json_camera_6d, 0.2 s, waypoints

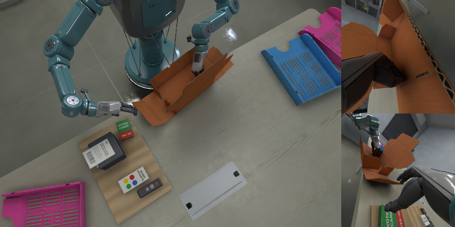R -197 -2 955, 42 28 86, 91 -14 -39, 79, tips 15 0 125, 21 94 126, 4 93 126. L 159 -189 1103, 40 49 78, 42 -85 32, 0, tips 13 -39 124, 19 -49 124, 3 -52 125. Base. Camera 1744, 0 -33 -94
{"right": {"position": [-0.197, -0.002, 0.955], "rotation": [-0.009, -0.949, 0.316, 0.908, -0.140, -0.394], "gripper": 0.079, "thumb": [0.015, 0.000, 0.125], "index": [0.021, 0.094, 0.126], "middle": [0.004, 0.093, 0.126]}, "left": {"position": [0.159, -0.189, 1.103], "rotation": [-0.814, -0.202, 0.545, 0.423, -0.848, 0.318], "gripper": 0.000, "thumb": [0.013, -0.039, 0.124], "index": [0.019, -0.049, 0.124], "middle": [0.003, -0.052, 0.125]}, "base": [0.000, 0.000, 0.000]}

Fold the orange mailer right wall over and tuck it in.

{"right": {"position": [-0.201, -0.002, 0.969], "rotation": [-0.005, -0.958, 0.285, 0.919, -0.117, -0.378], "gripper": 0.078, "thumb": [0.015, 0.000, 0.125], "index": [0.021, 0.094, 0.126], "middle": [0.004, 0.093, 0.126]}, "left": {"position": [0.160, -0.186, 1.113], "rotation": [-0.813, -0.213, 0.542, 0.425, -0.853, 0.303], "gripper": 0.000, "thumb": [0.019, -0.069, 0.110], "index": [0.020, -0.034, 0.116], "middle": [0.005, -0.042, 0.120]}, "base": [0.000, 0.000, 0.000]}
